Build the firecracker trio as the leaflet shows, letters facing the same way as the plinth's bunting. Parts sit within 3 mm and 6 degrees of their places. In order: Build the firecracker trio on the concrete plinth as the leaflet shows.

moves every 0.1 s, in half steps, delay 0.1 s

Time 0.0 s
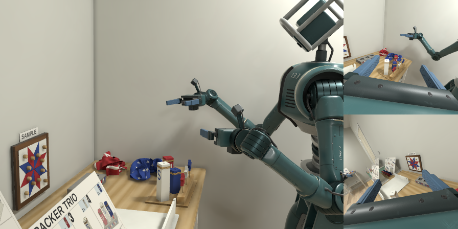C509 R507554645426507433434510574110e609591672 L541558528470506595595506529110e618595491

hold
B500501498
B500503494
B500507488
B500511481
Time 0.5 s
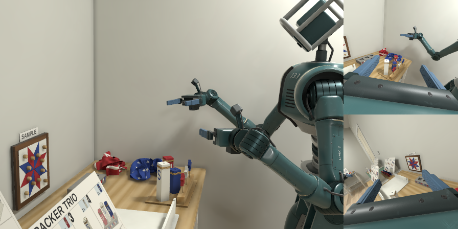C509 R508554646425507434435510575110e611591671 L540558528472506596596506528110e616595490

B500514475
B500517469
B500521464
B500524459
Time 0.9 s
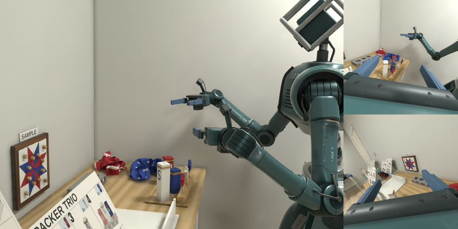C509 R512554651419507441442510581110e617591667 L534558531481507598598506519110e607595486

B500526454
B500529449
B500531444
B501533441
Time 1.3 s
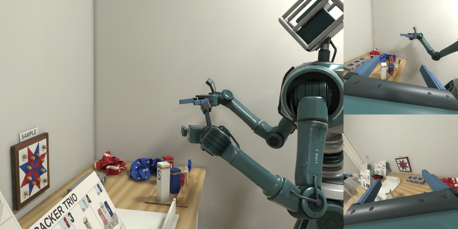C509 R522554658412507454455510589110e628591658 L525558536496506600600506504110e590595481

B501535438
B501537436
B501538433
B501539431
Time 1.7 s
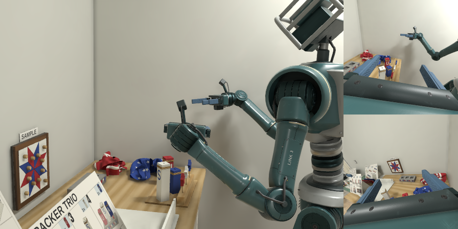C509 R535553664404507472472510596110e639591644 L515558544515506599599506485110e568595478

B501539430
B502539431
B502540430
B501539431
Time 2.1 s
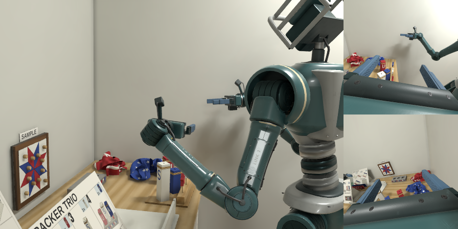C509 R550554669401507492493510599110e648591627 L505558555535506593593506465110e544595479

B501538432
B501537433
B501536436
B501535439
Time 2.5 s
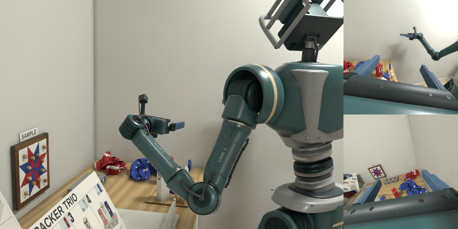C509 R565554670401507512513510599110e653591610 L499558567553506585584505447110e522595485

B501533443
B500530446
B500528451
B500525455
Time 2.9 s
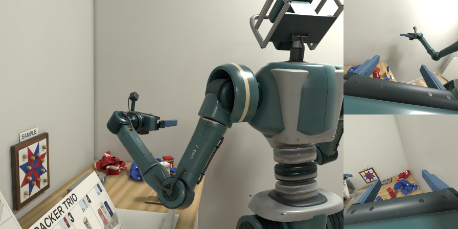C509 R578554669404507528529510595110e654591595 L496558578566506575575506434110e505595493

B500523460
B500519466
B500516472
B500513477
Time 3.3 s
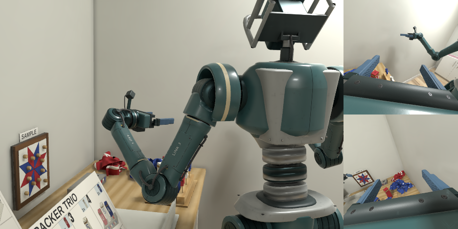C509 R585554667408507538539510592110e654591586 L494558585573506568567505426110e494595500

B500509483
B500506489
hold
hold
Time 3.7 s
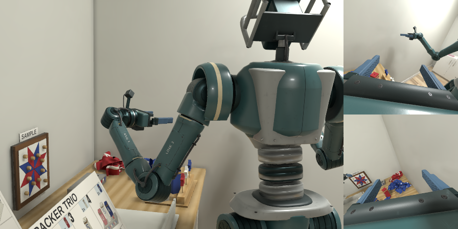C509 R588554666409507541542510590110e654591582 L494558588576506565565506424110e491595503

hold
hold
hold
L501506507498494503500
L503514515494488506495
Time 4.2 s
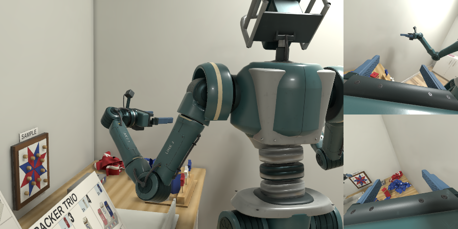C509 R588554666409507541542510590110e654591583 L494558588575507565565506424110e491595502

L505522524491482508500
L506528531488478509491
L507532536484474512500
L508534539483470513495
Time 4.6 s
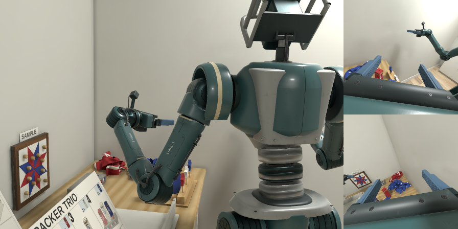C509 R588554666409507541542510590110e654591583 L495563594565517574575505434101e493596500

L508534539483468513500
L508536539482468511496
L506536538481470510500
L506536538479470509496
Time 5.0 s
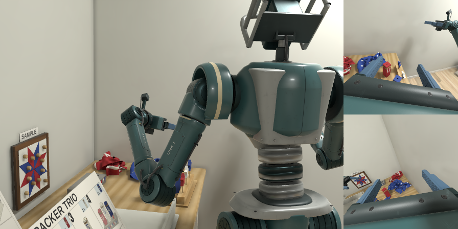C509 R588554666409507541542510590110e654591583 L497570602545532584588504452091e495596499

L506536538480468507500e510510527
L507536536480468507496e517514535
L505534535478470506500e517512542
L505534535479470504495
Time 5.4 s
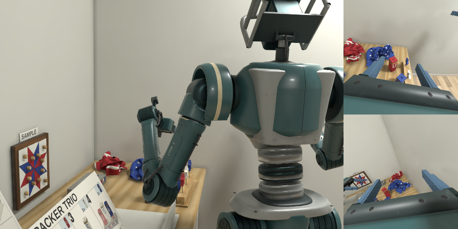C509 R588554666409507541542510590110e654591583 L499578610523547585596503472083e497599506

L505536535480468503500
L506536533478468502496
L508534534477468501500
L509534533478470499496e515502559
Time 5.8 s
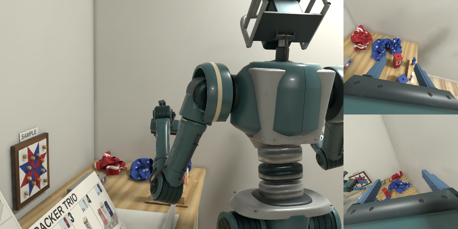C509 R588554666409507541542510590110e654591582 L500586618503560580600501495074e503601518

L511534534480472498500e440474544
L509534533480472498496e378442541
L503538531479470497500e383430553
L503540531480470495496e429442563
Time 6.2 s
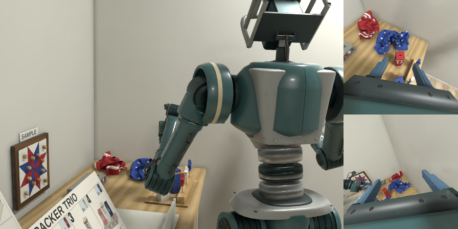C509 R588554666409507541542510590110e654591583 L502593625488572569599501516066e486592529

L504538530482472495500e470462561
L505536528485476494500e495478553
L504532525490482494500e508488539
L500526521493490496500e507494525
